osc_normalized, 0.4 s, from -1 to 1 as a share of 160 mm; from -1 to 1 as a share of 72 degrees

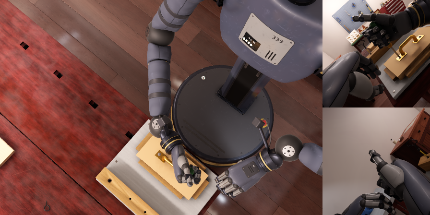R 439 111 158, -30 94 17, 95 29 12, 0, tips 69 94 79, 22 38 69, 6 33 57, -12 32 50, -27 33 48. L 401 150 76, 35 -13 -93, -87 33 -38, 20, tips 15 -29 125, 21 -64 125, 4 -64 125, -12 -65 122, -28 -67 110. Base. Camera 600 56 1197, -22 -17 -96, -63 77 1

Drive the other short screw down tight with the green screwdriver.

[0.176, 0.002, 0.039, -0.003, 0.001, -0.377, 1.00, 0.000, 0.000, 0.000, 0.000, 0.000, 0.000, 0.000, 0.000, 0.000, 0.000, 0.000, 0.000, 0.000, 0.000, 0.000, 0.000, 0.000, 0.000, 0.000, 0.000, 0.000, 0.58, 0.000, 0.000, 0.000, 0.000, 0.000, 0.000, 0.000, 0.000, 0.000, 0.000, 0.000, 0.000, 0.000, 0.000, 0.000, 0.000, 0.000, 0.000]
